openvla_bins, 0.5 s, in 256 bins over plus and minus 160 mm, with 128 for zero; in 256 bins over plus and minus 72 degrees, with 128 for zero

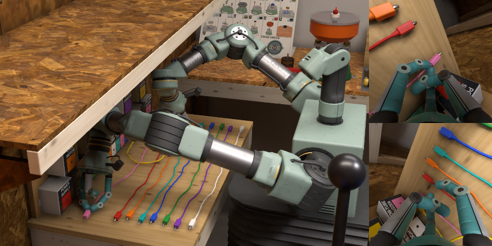R -21 -13 1943, 17 50 85, -22 86 -46, 29, tips 0 28 102, 17 10 147, -17 10 147. L -251 221 1507, -14 97 -18, -21 -20 -96, 14, tips 0 -28 100, 8 -5 143, -7 -3 142. Base. Camera 846, -1 -91 -42

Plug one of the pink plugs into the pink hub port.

130 118 133 128 110 119 51 128 128 128 128 128 128 128 128 128 156 73 113 130 154 140 0 128 128 128 128 128 128 128 128 128 128 128 128
